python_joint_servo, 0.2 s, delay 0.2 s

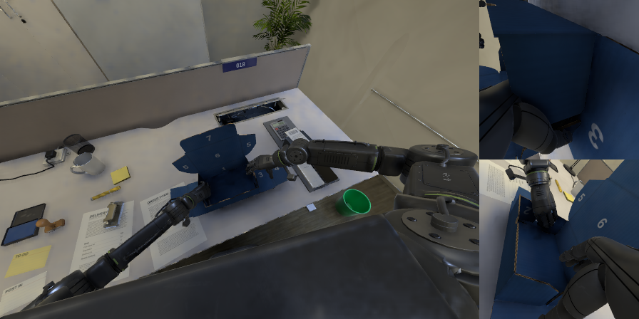R joints 48 64 -82 112 80 -31 -26, 407 -172 872, 1 7 -100, 41 91 7, 81, tips 12 -11 103, 18 89 104, 4 90 105, -11 90 102, -24 88 86. L joints 12 35 -58 95 2 -21 -25, 448 80 762, 69 10 -72, -14 99 0, 0, tips 11 -30 104, 17 -40 105, 4 -43 104, -11 -43 103, -24 -41 92. Torso joints 801. Base. Camera 119 -18 1459, 54 -13 -83, -23 -97 0
right.servo_j([0.840, 1.114, -1.437, 1.953, 1.395, -0.544, -0.460])
right.gripper.move(0.081)
right.move_thumb(0.012, -0.011, 0.103)
right.move_index(0.018, 0.089, 0.104)
right.move_middle(0.004, 0.090, 0.105)
right.move_ring(-0.011, 0.090, 0.102)
right.move_little(-0.024, 0.088, 0.086)
left.servo_j([0.209, 0.604, -1.010, 1.667, 0.033, -0.373, -0.443])
left.gripper.move(0.000)
left.move_thumb(0.011, -0.030, 0.104)
left.move_index(0.017, -0.040, 0.105)
left.move_middle(0.004, -0.043, 0.104)
left.move_ring(-0.011, -0.043, 0.103)
left.move_little(-0.024, -0.041, 0.092)
torso.move(0.801)
base.move(0.000, 0.000, 0.000)

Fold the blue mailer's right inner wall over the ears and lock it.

right.servo_j([0.735, 1.159, -1.329, 1.670, 1.962, -0.588, -1.182])
right.move_thumb(0.012, -0.012, 0.102)
right.move_little(-0.023, 0.087, 0.086)
left.servo_j([0.193, 0.587, -0.993, 1.636, 0.004, -0.353, -0.443])
left.move_thumb(0.015, -0.045, 0.099)
left.move_index(0.017, -0.034, 0.102)
left.move_middle(0.004, -0.041, 0.103)
left.move_ring(-0.010, -0.039, 0.102)
left.move_little(-0.023, -0.040, 0.091)
